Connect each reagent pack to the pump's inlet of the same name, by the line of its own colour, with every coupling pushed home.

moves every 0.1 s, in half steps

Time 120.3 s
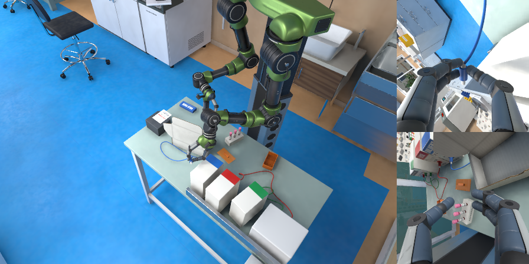C550 R524792527516564425442568545030t500476645i512523647m488523646e582752610 L497783446434567465575560473007t500514644i512492646m488489647e599759496

L620496556476538491500
L611506561477536489500
L595512557480532492500
L576512547483526492500
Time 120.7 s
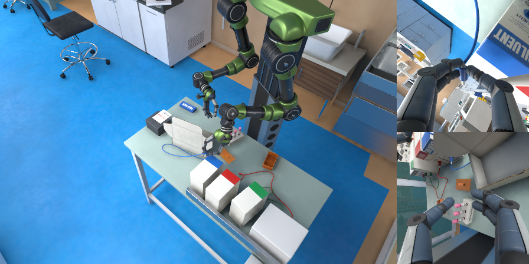C550 R524792528516564425442568545030t500476645i512523647m488523646e582752610 L515783455432566470571551451007t500514644i512491646m488489647e623752501

L556512537487520496500
L536508523491512497500
L519504512
L506502505499502499500
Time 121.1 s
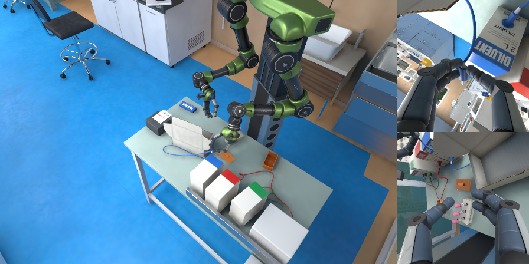C550 R524792527516564425442567545030t500476645i512523647m488523646e583752610 L523784460430566472567546441007t500514644i512491646m488489647e635746500

hold
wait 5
L500500500
hold
hold
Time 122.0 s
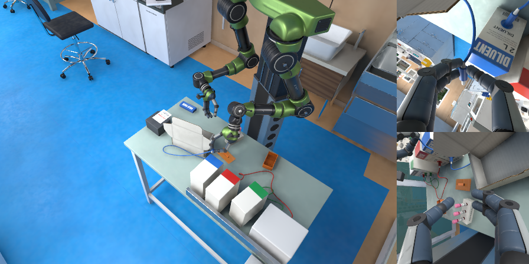C550 R524792527516564425442567545030t500476645i512523647m488523646e583752610 L523784460430566472567546441007t500514644i512491646m488489647e635746500

L500500500 B498502501
B492508503
B483517506
B474526509
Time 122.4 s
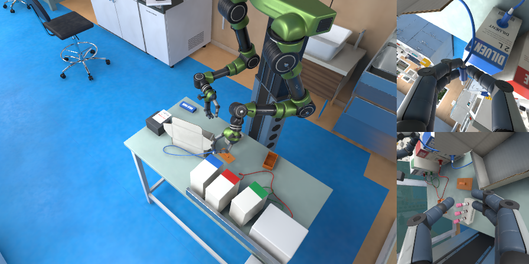C550 R527792526517564425442568544030t500476645i512523647m488523646e586752608 L527784458431567471568545442007t500514644i512491646m488489647e640746498

B466533512
B460539514
B456543515
B454545516
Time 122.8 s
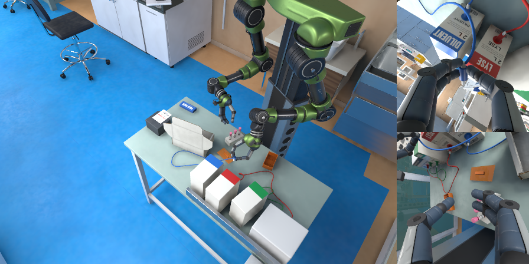C550 R551792514520564426439567542030t500476645i512523647m488523646e606751599 L554784446432566469570546445007t500514644i512491646m488489647e663746491

B454544516
B457542516
B461539514
B466534512
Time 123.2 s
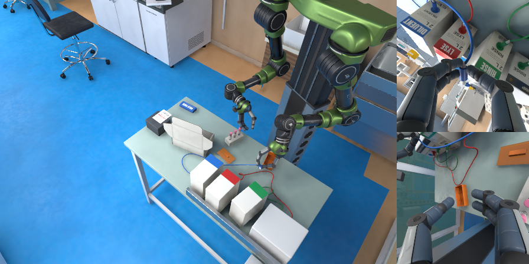C550 R577792502523564427437567540030t500476645i512523647m488523646e627752589 L583784434433566466572546448007t500514644i512491646m488489647e690746485

L496500502 B472527510
B481518507
B491509504
hold
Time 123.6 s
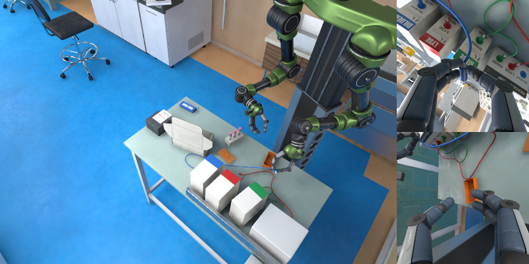C550 R591792496525565428436567538030t500476645i512523647m488523646e638752585 L598784429434566464573546450007t500514644i512491646m488489647e702746482

hold
hold
hold
hold
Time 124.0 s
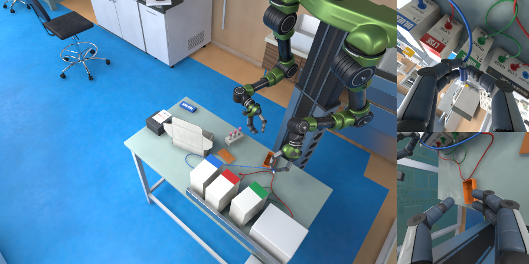C550 R588792497525564428437568538030t500476645i512523647m488523646e637752586 L595784430434566464574545450007t500514644i512491646m488489647e702746482

L508500497
L507504490505500494500
L507508481511502486500
L508514469518502475500
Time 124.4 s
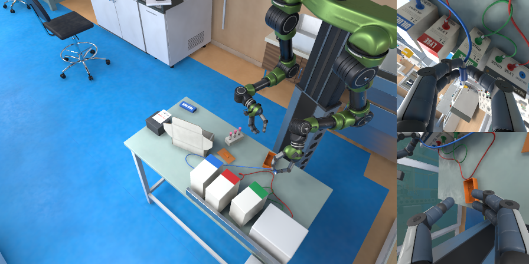C550 R590792497525564428437567538030t500476645i512523647m488523646e638752586 L597785428436569466575545451007t500514644i512491646m488489647e700747484

L512518459522504468500
L518522451526504467500
L524524446527506465500
L529526440532506467500
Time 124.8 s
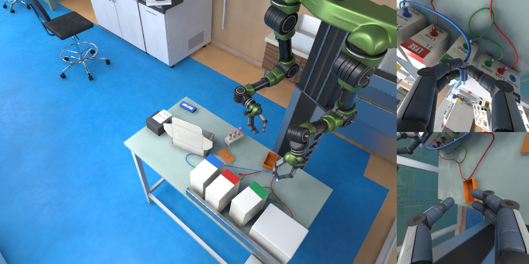C550 R589792497525564428437567538030t500476645i512523647m488523646e637752586 L600789421449583478581537454007t500514644i512491646m488489647e685753488

L535530434532508469500
L545538427533510479500
L556544418534514491500
L564548418530516506500
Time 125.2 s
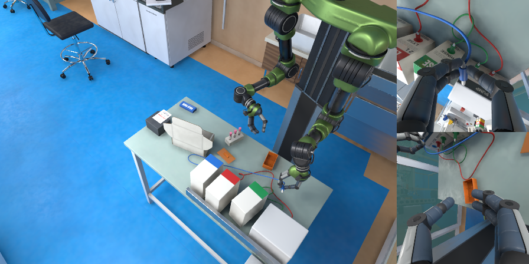C550 R589792497525564428437567538030t500476645i512523647m488523646e637752586 L607795410460592497583535456007t500514644i512491646m488489647e668758484

L569548422525518521500
L567548432518518531500
L565548435514518535500
L563554433512522534500
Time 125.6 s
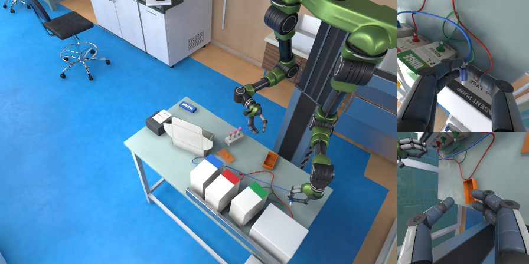C550 R589792497525564428437567538030t500476645i512523647m488523646e637752586 L617804398448584515571553454007t500514644i512491646m488489647e659759480

L560560428512526531500
L556570423511532524500
L550574421512536517500
L542570427510534510500
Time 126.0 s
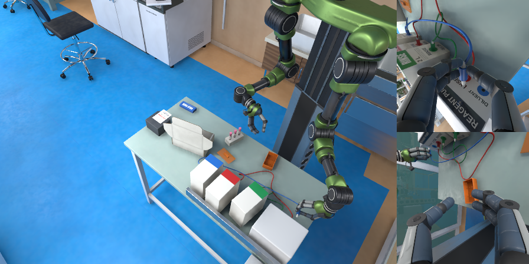C550 R589792497525564428437567538030t500476645i512523647m488523646e637752585 L626814386439573531553567448007t500514644i512491646m488489647e655760464

L534558438509530503500
L524544457506524500500
L516530471503518500500
hold
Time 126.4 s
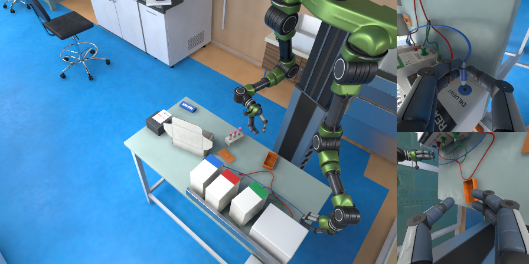C550 R589792496525564428437567538030t500476645i512523647m488523646e637752586 L631823377443570543543570444007t500514644i512491646m488489647e655758448

hold
hold
hold
hold
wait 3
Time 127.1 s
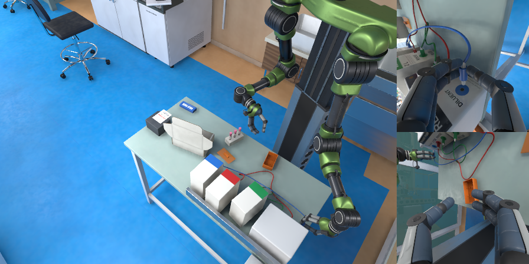C550 R589792496525564428437567538030t500476645i512523647m488523646e637752586 L631824376444570544542570443007t500514644i512491646m488489647e655757447

hold
L493500499
L486500498501500499500
L481500493
L481498493
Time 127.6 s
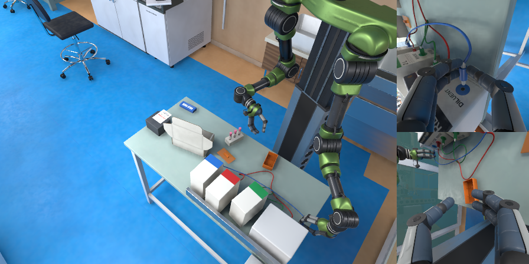C550 R589792496525564428437567538030t500476645i512523647m488523646e637752586 L629824376444570545543570443007t500514644i512491646m488489647e655757446

L481498491
L484498491
L486498489
L488498489
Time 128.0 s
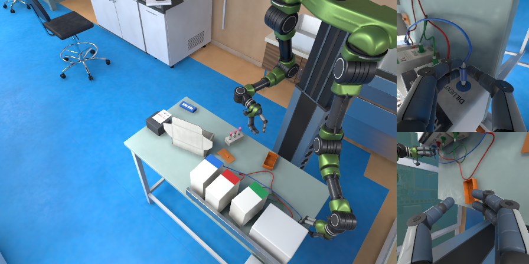C550 R589792496525564428437567538030t500476645i512523647m488523646e637752586 L626824374444570545543570443007t500514644i512491646m488489647e654756444

L490498488
L490498488
L490498488
L488496486
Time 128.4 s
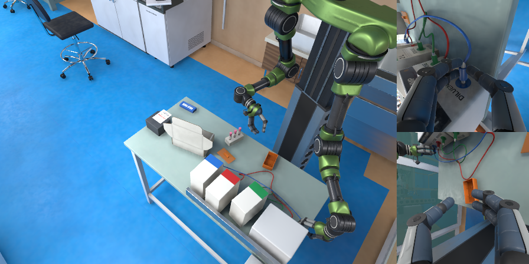C550 R589792497525564428437567538030t500476645i512523647m488523646e637752586 L625824372445570545543570443007t500514644i512491646m488489647e654756441

L487496485
L487496485
L487496482
L487494482
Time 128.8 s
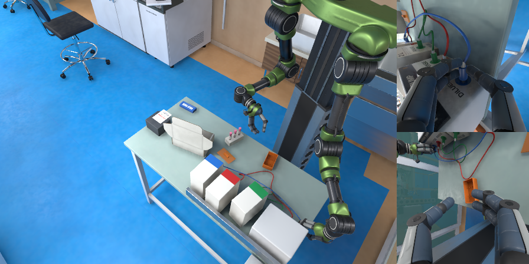C550 R589792497525564428437567538030t500476645i512523647m488523646e637752586 L624824371445570546543571444007t500514644i512491646m488489647e653755439

hold
L490496488
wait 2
L496496493
L498496496t500476488m500522489
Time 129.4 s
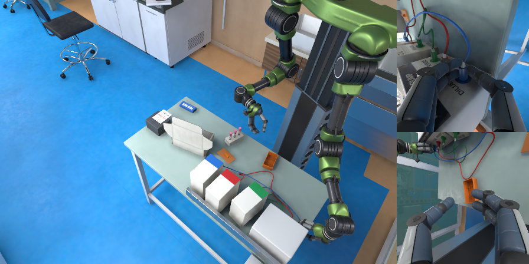C550 R589792497525564428437567538030t500476645i512523647m488523646e637752586 L623824370445570546543571444007t500513644i512491646m488489647e653755438

Lt500484493i500512494m500514493
L500496497t500499499i500498499m500500498
Lt500509501i500488500m500490499
Lt500511502i500486501m500488500
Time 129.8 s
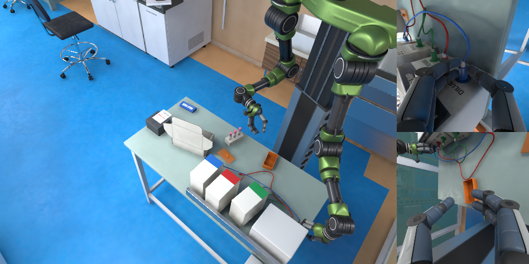C550 R589792496525564428437567538030t500476645i512523647m488523646e637752585 L623824370444570545543570443011t500515644i512488646m488486646e653755439

L503496500t500512502i500487501m500488500
L509492503t500505501i500494500m500494500
L520482499i500499500m500499500
L534470496t500499500
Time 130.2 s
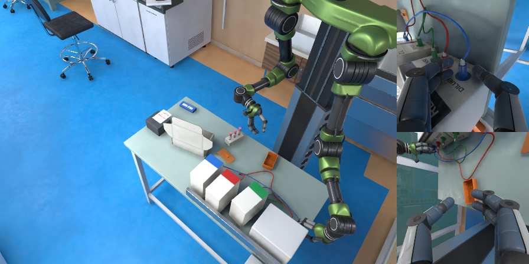C550 R589792496525564428437567538030t500476645i512523647m488523646e637752585 L624823369444570545543570443032t500525646i512476646m488476646e653755439

L548458496
L561450497
L564450502
L560456504
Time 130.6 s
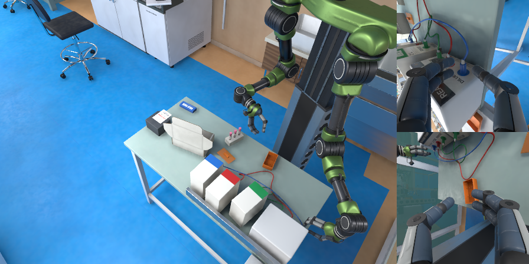C550 R589792496525564428437567538030t500476645i512523647m488523646e637752586 L633816368444570544543570443030t500524646i512477647m488477646e656755440

L541470506
hold
hold
hold
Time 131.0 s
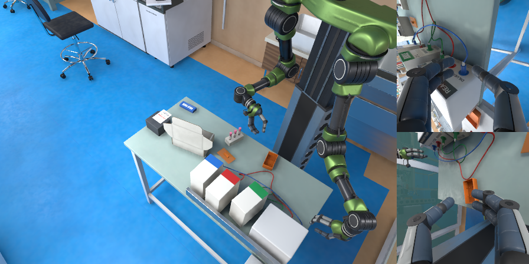C550 R589792496525564428437567538030t500476645i512523647m488523646e637752586 L638812369444570545543570443030t500524646i512477647m488477646e657755440

hold
R475496509507504504500
R448494520514510508500
R413490531523518514500
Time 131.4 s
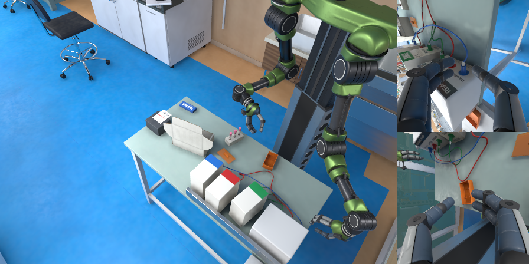C550 R584792498521568430436564543030t500476645i512523647m488523646e637752584 L638812369444570545543570443030t500524646i512477647m488477646e657755440

R391492540529524516500
R377494546530526520500
R373498550530526523500
R374506554526524528500
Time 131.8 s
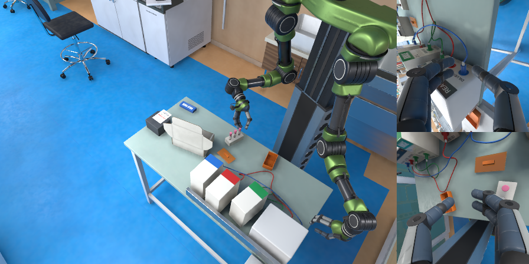C550 R564791505503580441437548561030t500476645i512523647m488523646e634755577 L638812369444570545543570443030t500524646i512477647m488477646e657755440

R377516560523522530500
R383528565517518535500
R389540571512514536500
R397556574507510539500
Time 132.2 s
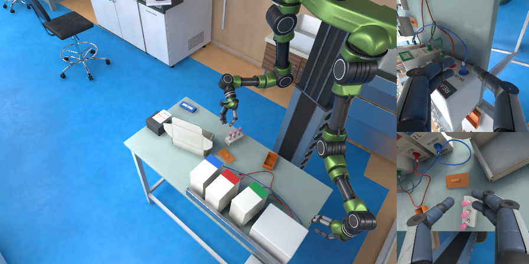C550 R544796516482584449437530571030t500476645i512523647m488523646e628757571 L638812369444570545543570443030t500524646i512477647m488477646e657755440

R403570573503506541500
R414588565500504544500
R425600556497504547500
R442604538496506545500
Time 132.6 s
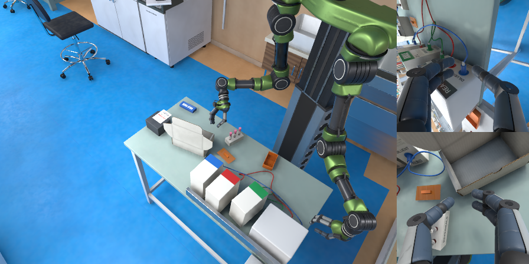C550 R528810526461576449433515573030t500476645i512523647m488523646e624758566 L638812369444570545543570443030t500524646i512477647m488477646e657755440

R460604522495506540500
R472592506495506534500
R479578496495504528500
R480552481498504520500
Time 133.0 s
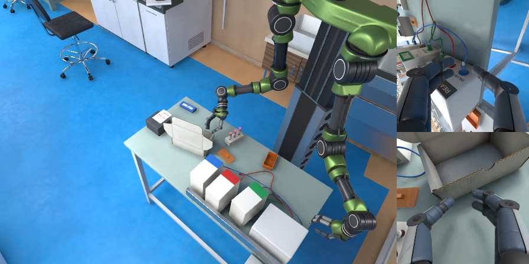C550 R523825527446566448433504574030t500476645i512523647m488523646e622758566 L638812369444570545543570443030t500524646i512477647m488477646e657755440

R479530469
R481512465500504503500
R483504465500508500500
R483500465500510500500
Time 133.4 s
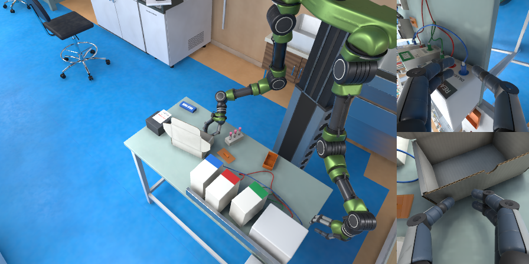C550 R519828521443564449436503576030t500476645i512523647m488523646e619759567 L638812369444570545543570443030t500524646i512477647m488477646e657755440

R483498465500512500500
R483498465500512500500
R485498466500512500500
R486500471499510501500
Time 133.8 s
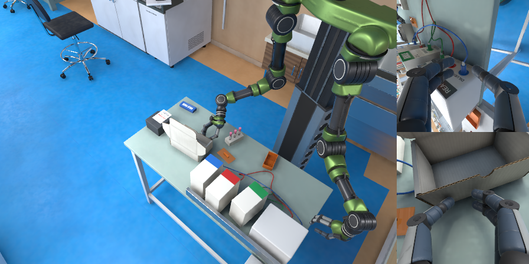C550 R516827515439565454441502581030t500476645i512523647m488523646e618759569 L638812369444570545543570443030t500524646i512477647m488477646e657755440

R489500476499508501500
R494500483
R497498489500504500500
R497498494
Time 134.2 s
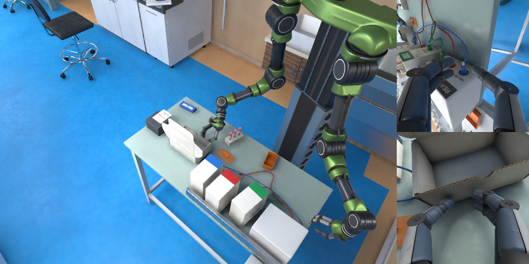C550 R515828512438564456444502583030t500476645i512523647m488523646e617759570 L638812369444570545543570443030t500524646i512477647m488477646e657755440

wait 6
R500500503
hold
hold
R508488521500500497500 L510486510499500499500t500507500i500492500m500493500
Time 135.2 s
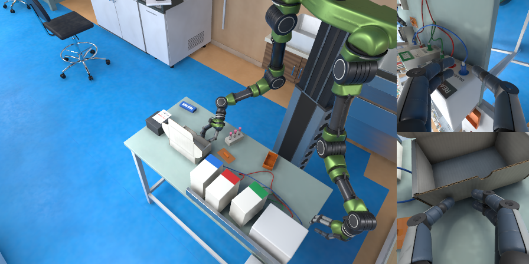C550 R514828511438564456444502583030t500476645i512523647m488523646e617759570 L638812369444570545543570443030t500524646i512477647m488477646e657755440

R517472538t500495500i500504500m500504500 L519472518497500497500t500504500i500496500m500496500
R524448556503500494500t500487500i500513500m500513500 L531456529496500496500t500512500i500488500m500488500
R527428564504500493500t500485500i500515500m500514500 L538448539496500493500t500511500i500489500m500489500
R522410564507500493500t500489500m500511500 L541442544496500493500
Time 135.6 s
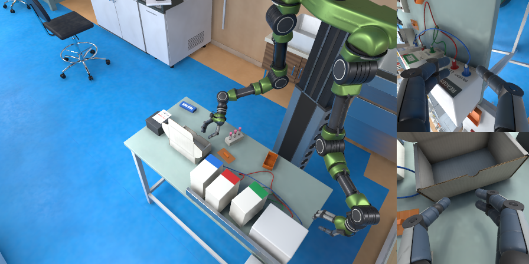C550 R517821519439567457444503583049t500466645i512532647m488532647e623758569 L642807372446572543545568442050t500534646i512467647m488467647e657757444

R519400559507500493500 L541442547496502493500
R513394551505500491500i500502500 L542442548496502493500
R510392545505500491500 L541446550496502493500
R508402538504500493500 L538452547496500493500
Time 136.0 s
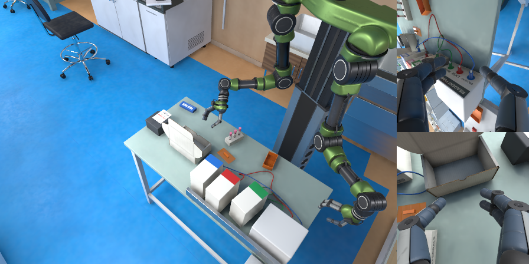C550 R520804527443571459444503583060t500461645i512538647m488537647e628757567 L649797380449576541547564440060t500539646i512462647m488463647e658758452

R508416532505500494500 L532460542
R506434525 L525470535497500497500
R505452518503502497500 L518478525
R502472513 L512488517
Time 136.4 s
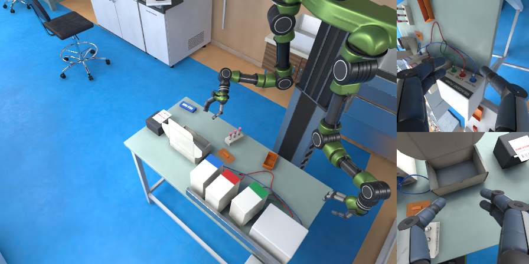C550 R521792532445573461444502583060t500461645i512538647m488537647e628757566 L654792385451578539549562438060t500539646i512462647m488463647e657759457

hold
R500496503
hold
hold
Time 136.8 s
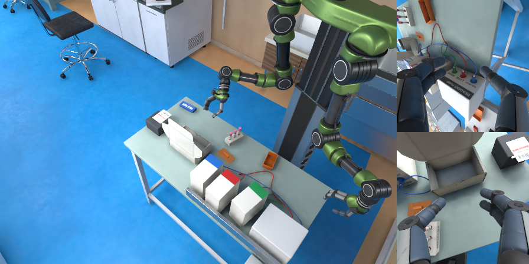C550 R521790532445574461445502583060t500461645i512538647m488537647e628757566 L654791386451578539549562438060t500539646i512462647m488463647e657759457

hold
hold
hold
hold
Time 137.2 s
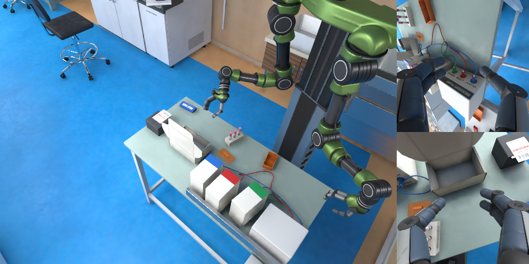C550 R521790532445574461445502583060t500461645i512538647m488537647e628757566 L654791386451578539549562438060t500539646i512462647m488463647e657759457

hold
hold
hold
hold
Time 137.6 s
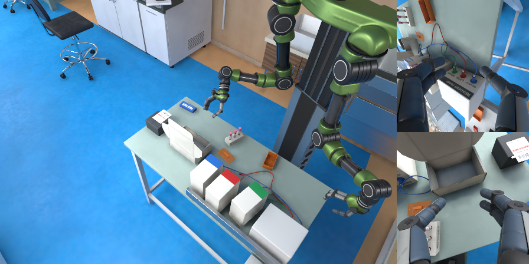C550 R521790532445574461445502583060t500461645i512538647m488537647e628757566 L654791386451578539549562438060t500539646i512462647m488463647e657759457

done
